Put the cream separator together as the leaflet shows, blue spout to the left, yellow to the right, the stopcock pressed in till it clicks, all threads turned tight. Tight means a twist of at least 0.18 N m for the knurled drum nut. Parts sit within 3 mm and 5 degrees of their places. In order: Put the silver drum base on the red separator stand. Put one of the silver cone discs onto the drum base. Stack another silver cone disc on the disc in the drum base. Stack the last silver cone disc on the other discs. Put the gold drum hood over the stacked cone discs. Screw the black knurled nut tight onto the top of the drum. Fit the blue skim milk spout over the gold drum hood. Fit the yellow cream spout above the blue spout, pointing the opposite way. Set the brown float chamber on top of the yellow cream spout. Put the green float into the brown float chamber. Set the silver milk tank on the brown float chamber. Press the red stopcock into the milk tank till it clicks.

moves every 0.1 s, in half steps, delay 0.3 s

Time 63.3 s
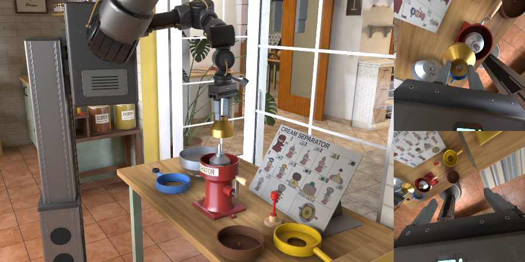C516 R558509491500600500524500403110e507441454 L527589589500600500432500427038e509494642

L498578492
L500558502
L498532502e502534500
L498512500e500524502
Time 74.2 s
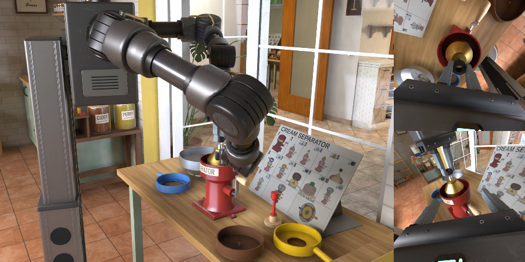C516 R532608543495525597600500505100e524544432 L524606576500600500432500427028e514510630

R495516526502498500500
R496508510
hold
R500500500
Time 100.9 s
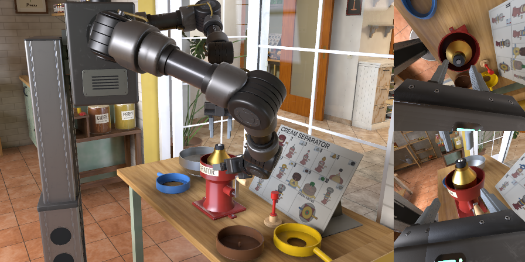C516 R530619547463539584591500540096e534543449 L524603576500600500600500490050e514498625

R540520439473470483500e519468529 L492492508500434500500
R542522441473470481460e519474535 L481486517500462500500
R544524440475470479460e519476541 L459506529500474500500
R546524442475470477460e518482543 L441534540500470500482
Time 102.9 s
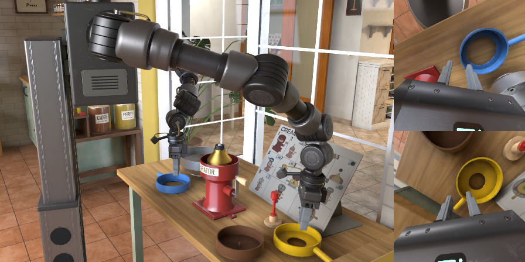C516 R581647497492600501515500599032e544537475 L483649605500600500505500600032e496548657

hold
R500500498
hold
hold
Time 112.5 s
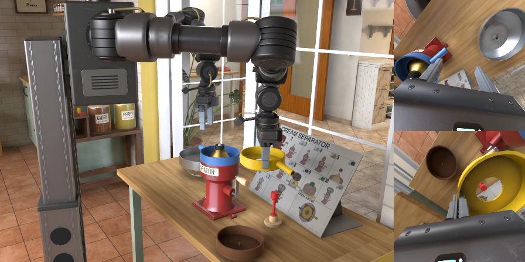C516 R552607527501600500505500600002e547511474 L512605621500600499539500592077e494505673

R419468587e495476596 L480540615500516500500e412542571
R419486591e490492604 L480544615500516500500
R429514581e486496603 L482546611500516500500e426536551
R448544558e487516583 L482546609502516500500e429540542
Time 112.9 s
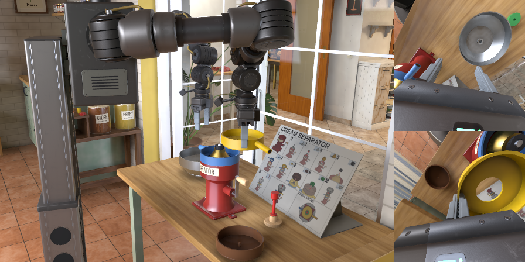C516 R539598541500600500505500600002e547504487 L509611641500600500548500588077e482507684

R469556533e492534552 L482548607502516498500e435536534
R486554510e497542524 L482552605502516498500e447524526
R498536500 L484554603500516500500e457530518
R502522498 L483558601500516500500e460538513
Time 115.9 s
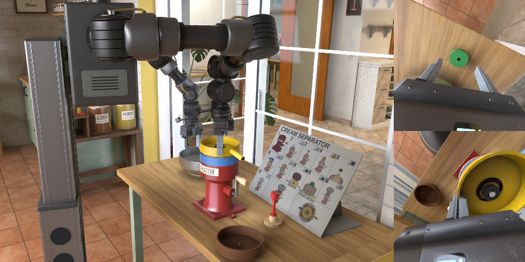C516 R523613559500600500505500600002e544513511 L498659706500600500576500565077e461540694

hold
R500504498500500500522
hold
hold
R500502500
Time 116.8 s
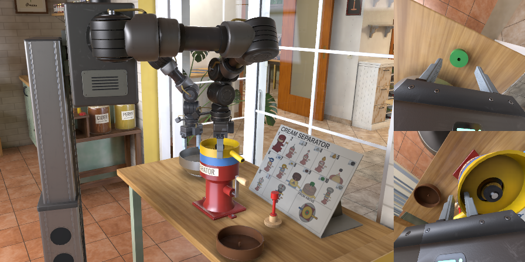C516 R523615559500600500506500600024e544515511 L498659706500600500576500565077e461540694

R504450494500504500500
R517438475500514500500
R532444451500522500508
R549468424500528500500
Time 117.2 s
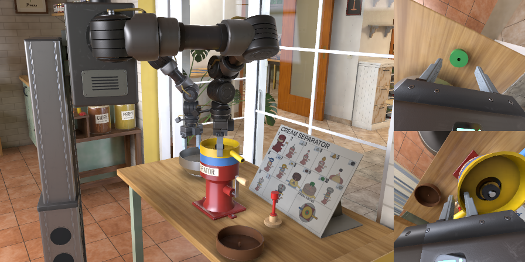C516 R523611559500600500506500600024e544513511 L498659706500600500576500565077e461540694

R559492408500532500500e512488398
R563518404500534500500e508504398
R563534408500532500500
R557552416500532500500
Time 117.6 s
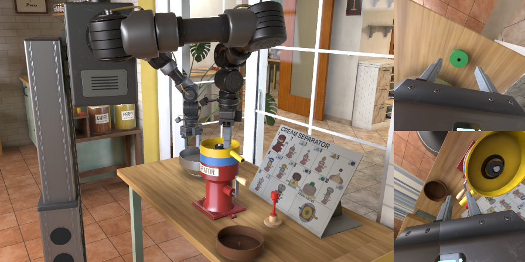C516 R530602548500600500522500598032e546505499 L498659706500600500576500565077e461540694

R553564420498532500500
R548576430500532500500
R542588437500532500500
R534598449500534500500e491566470
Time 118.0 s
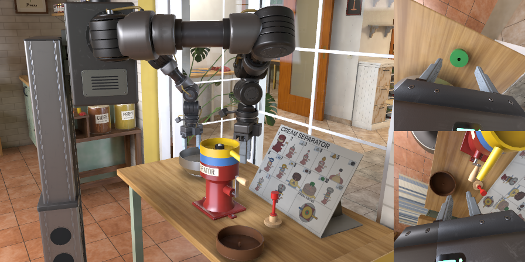C516 R544612529500600500546500589032e547511476 L498659706500600500576500565077e461540694

R525604461500534498500e490570486
R517606475500532498500e488576498
R510602486500528498500e486576504
R504584494500520500500e488562512
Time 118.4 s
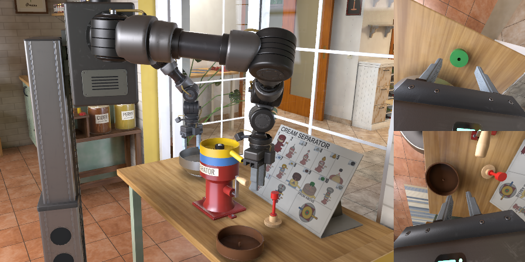C516 R550628518499600500563501578032e546521470 L498659706500600500576500565077e461540694

R502560498e492540514
R500534500
R500518500500500498500
hold
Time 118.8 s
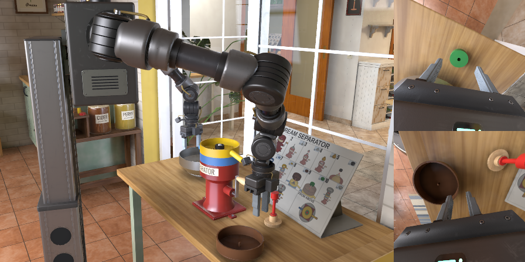C516 R552648516499600500575501566032e543537471 L498659706500600500576500565077e461540694

hold
hold
R492520508
R485540517
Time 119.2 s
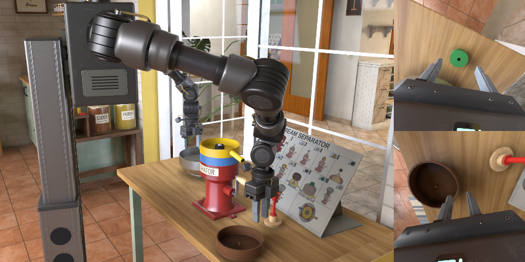C516 R552650516500600500575500566032e543539472 L498659706500600500576500565077e461540694

R481554519
R484554515
R490552508
R496546504
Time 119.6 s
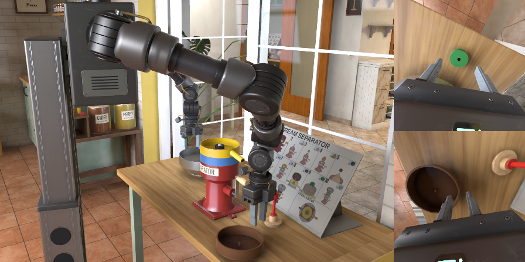C516 R550657518500600500575500566032e541544475 L498659706500600500576500565077e461540694

R500534500
R498524500
R500512500
hold
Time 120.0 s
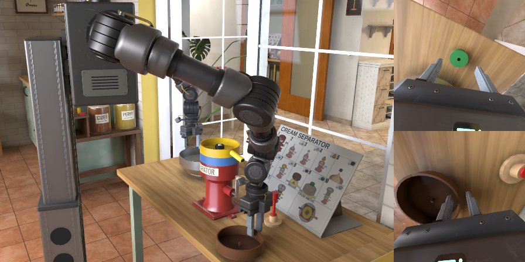C516 R549666519500600500575500566032e539550478 L498659706500600500576500565077e461540694

hold
hold
R500498498500500500468
hold
R500500500
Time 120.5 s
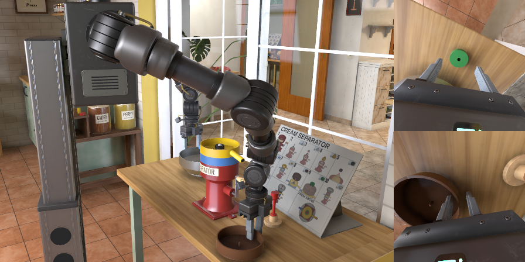C516 R549668519500600500575500566032e538552480 L498659706500600500576500565077e461540694

hold
hold
hold
R500484500
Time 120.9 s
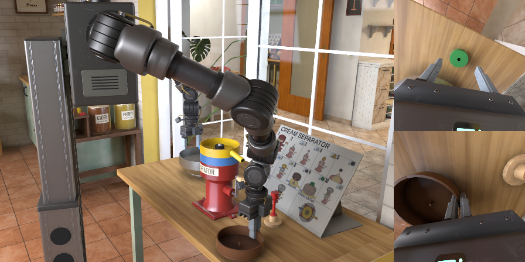C516 R549668519500600500575500566002e538552479 L498659706500600500576500565077e461540694

R500458500
R502424500e521442477
R500398500e525426471
R498382500500506502500e523418467
R498376500500514502500e519418467
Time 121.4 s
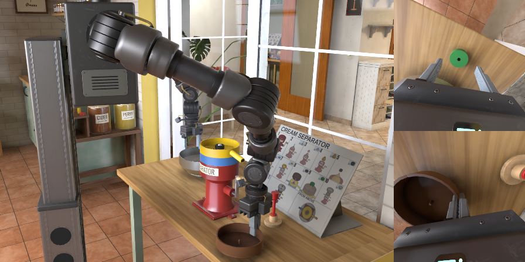C516 R549665519500600500575500566002e539550478 L498659706500600500576500565077e461540694

R500378504500522502500e515420475
R498378510500530500500e511426484
R497380520498534500500e510430496
R495382528498536502500e510428510
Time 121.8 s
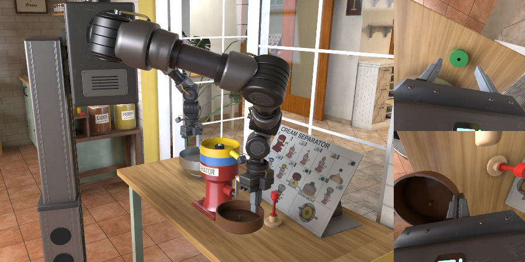C516 R549643519500600500578499563002e544534472 L498659706500600500576500565077e461540694

R493388540500536502500e511430526
R492392554500536502500e507426538
R490400568500536500500e506422560
R489416582498536500500e505424578
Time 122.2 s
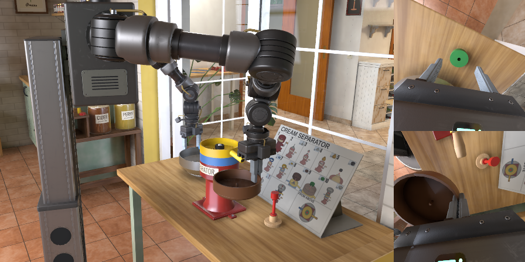C516 R548616524500600500591500541002e546516471 L498659706500600500576500565077e461540694

R485432597500536500500e497430598
R484450609500536502500e494450604
R482470615500536502500e490476610
R482492617500536502500e486504613
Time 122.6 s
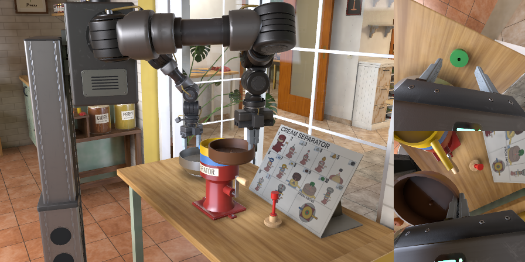C516 R546599535501600500598499520002e547505480 L498659706500600500576500565077e461540694

R484510609500534500500e484522605
R485526595500530500500e481532593
R490534566502522500500e484534567
R495536536502514500500e491530536
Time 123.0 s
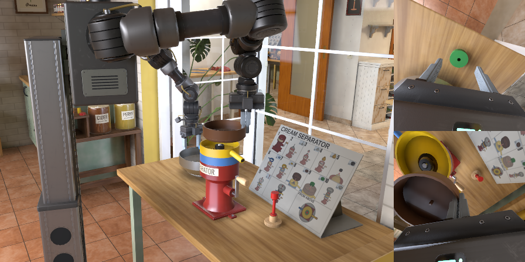C516 R543592558500600500600500495002e545499502 L498659706500600500576500565077e461540694

R498528510
R500520498
R502510496 L500498498
hold
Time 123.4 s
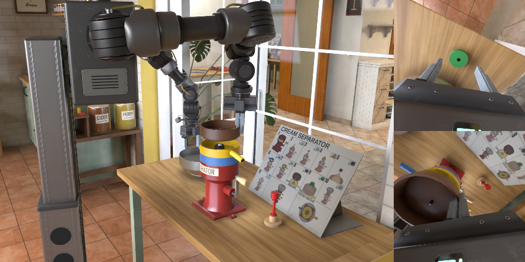C516 R541599573500600500597500477002e542506517 L498659706500600500576500565077e461540693

hold
R498498500
hold
hold
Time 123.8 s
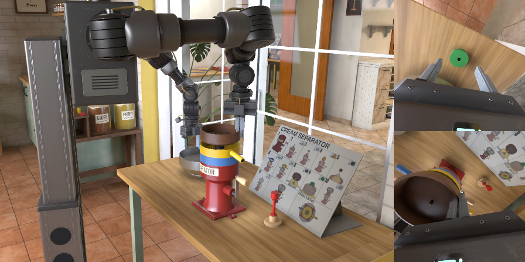C516 R541601573500600500597500477002e542507517 L498659706500600500576500565077e461540693

hold
hold
R500498498
hold
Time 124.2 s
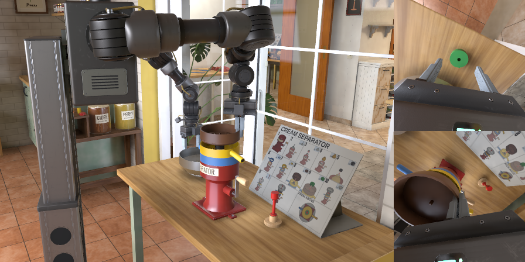C516 R541601573500600500597500478002e542507517 L498659706500600500576500565077e461540693

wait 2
R498508498 L498522500500502500500
R496516498 L496544502
R498520498 L496554500
R500518500 L498548500
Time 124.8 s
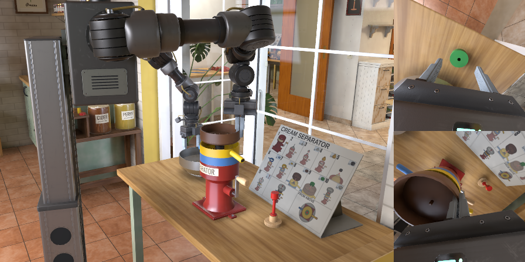C516 R541601572500600500597500478002e542507517 L498659706500600500576500565077e461540693

R500516498 L500536500
R498514498 L500524500
R498508498 L498510500
R498504500 L500504498
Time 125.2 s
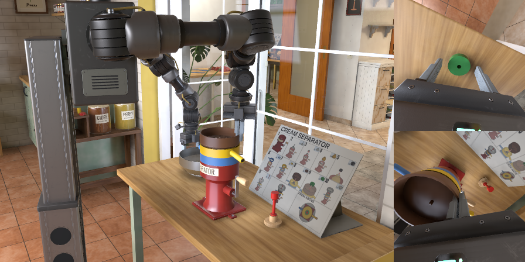C516 R541605572500600500597500478002e542509517 L497669706500600500576500565077e463548689

L500500500
hold
hold
R500504500500500500524 L500500500500500500467
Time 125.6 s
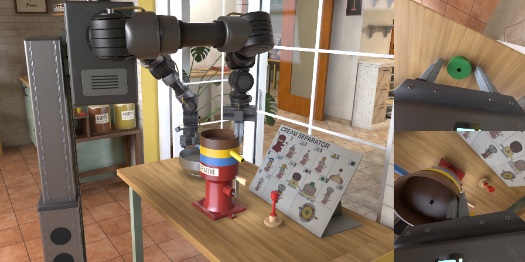C516 R541606572500600500597500478002e542511517 L497671706500600500576500565077e464551687

hold
hold
R500500500
hold
hold
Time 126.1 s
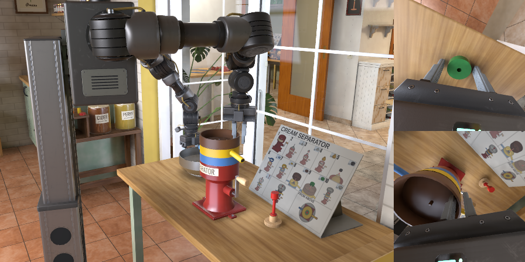C516 R541606572500600500597500478026e542511517 L497671706500600500576500565053e464551687

R500484500 L500484500
R500458500 L500458500500500500493
R508434492500504500500 L500426498500496500504
R521426477500506500500e503428472 L500402496500492500500
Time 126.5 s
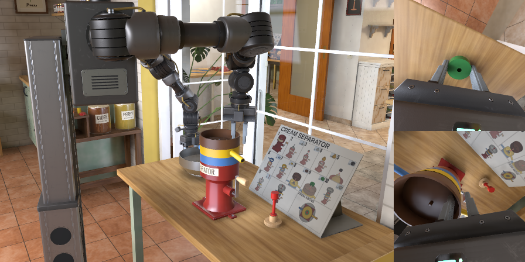C516 R541606572500600500597500478026e542511517 L497671706500600500576500565050e464550687

R538444455500508500526e506434456 L503388480500484500500
R558480436500508500500e512468442 L508392456500474500500
R569520424500508500500e516504437 L512402434500466502500
R577546423500510500500 L517414421500462502500
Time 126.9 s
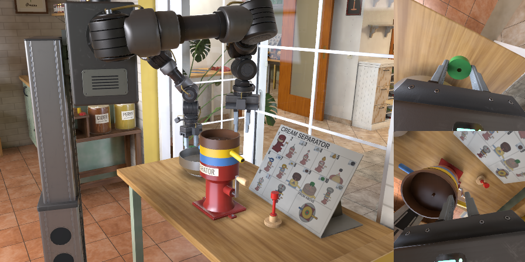C516 R544594570500600500597500475026e543503514 L498656706501600500574499567049e460540694

R571560426500510500500 L521422413498462502500
R566568432500510500500 L519428407498462500500e514466500
R562576436500508500500 L519430403498462500500
R558582438500508500500 L519434401500462500500
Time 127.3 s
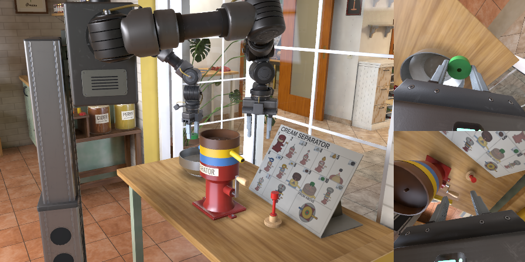C516 R557598555500600500595500469052e545500503 L500637693500600501556499583049e454527700

R552586444500510498500 L521438399500462502500
R544584454500510498500 L522440397500462502500
R531576467 L522444397498462502500
R517558481500504500500 L520444395498462500500
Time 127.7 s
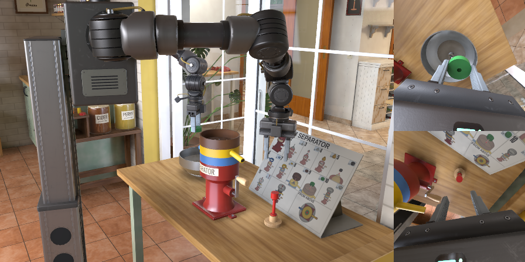C516 R569614542499600500593501463052e547511495 L504623674501600501533499594049e458521699

R506532494 L518448397500462500500e573474457
R500514500500502498500 L520448393500462500500e584456447
Re500502500 L520450393500462500500e584450437
L522452389498460500500e584444427
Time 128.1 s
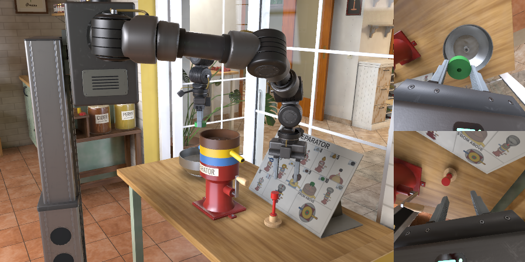C516 R575628536499600500591501459052e546522494 L508611653500600500508500600049e469518694

L520456391500460502500e579454423
Re500492502 L522456391500462502500e575458417
L520460391498462500500e569454408
L522462389498462500500e563452406
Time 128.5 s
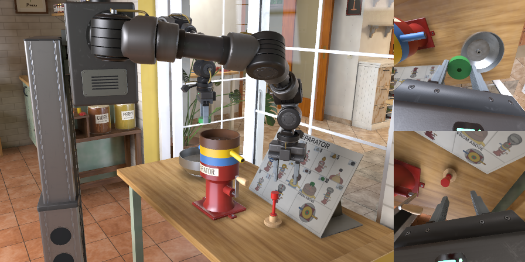C516 R575628536500600500591500459052e546524495 L513600629500600500477500597049e489506678

L522466387500462500500
L522472385500462500500
L524478383500462500500e548488396
L522488383498462500500e540476391
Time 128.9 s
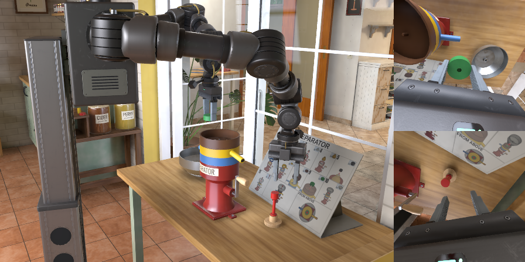C516 R575628536500600500591500459052e546523495 L517594610500600500456500590049e499499664

L520506393498464500500e534488393
L517530411500466500500
L512544440500474500500
L507544472500484498500
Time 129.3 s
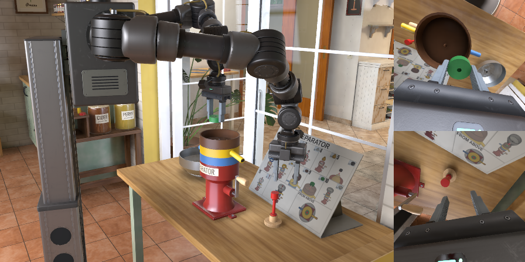C516 R575628536500600500591500459052e546523495 L521590586500600500434500575049e509495643

L502534496
L500522504
L498510502
hold
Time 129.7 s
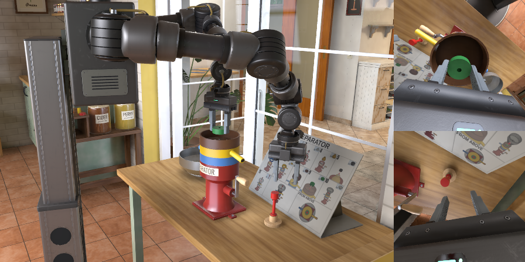C516 R575629536500600500591500459052e546523495 L524598575500600501423500564049e514500629

L500500498500500500500
hold
hold
hold
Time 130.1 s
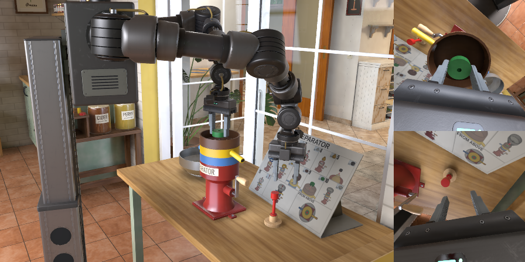C516 R575628536500600500591500459052e546523495 L523600576500600500423500564049e514503629

hold
L498498500
R500498502 L498500500
hold
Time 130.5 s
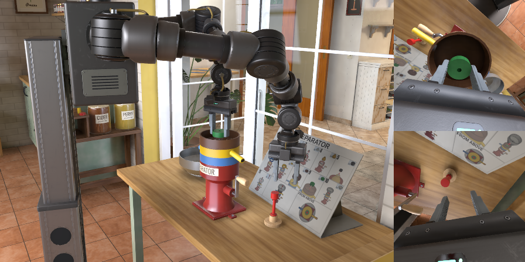C516 R575628536500600500591500459052e546523495 L524600576500600500423500564049e514503629

R500500502 L500500502
hold
hold
L498508500
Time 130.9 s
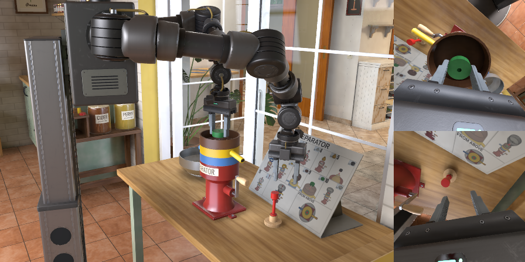C516 R575628537500600500591500459052e546523496 L523600576500600500423500564049e514503629

L498516500
L500520500
L500518500
L500516500
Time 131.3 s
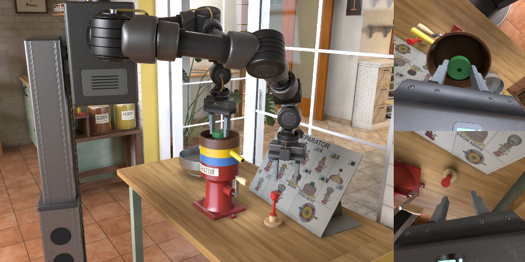C516 R575628537500600500591500459052e546523496 L523601576500600500423500564049e514503629

L500516500
L500516500
L498514500
L500508500
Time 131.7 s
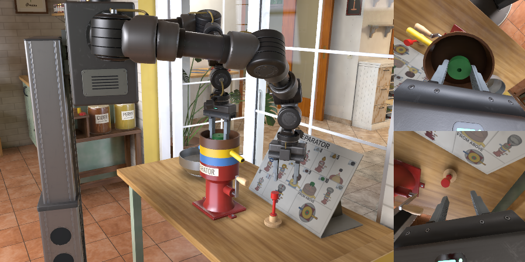C516 R575628537500600500591500459052e546523496 L524605576500600500423500564049e514506629

L500504500
hold
R500500500
hold
L498504500500500500520
hold
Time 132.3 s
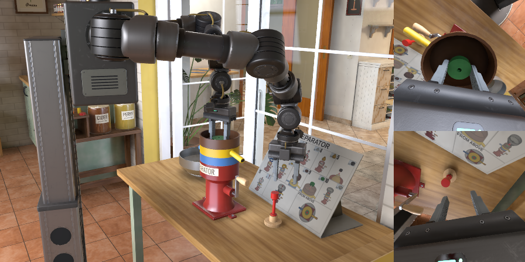C516 R575628537500600500591500459052e546523496 L524607576500600500423500564049e515508629

hold
hold
L500484500
L500456500
L502426508500502500500
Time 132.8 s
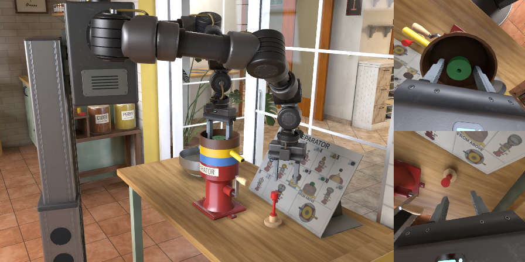C516 R575628537500600500591500459052e546523495 L523607576500600500423500564069e515508629

L503406522500506500500e485422529
L504412548500510500500e478424549
L505444576500510500500e472452571
L507486598500510502464e471484585
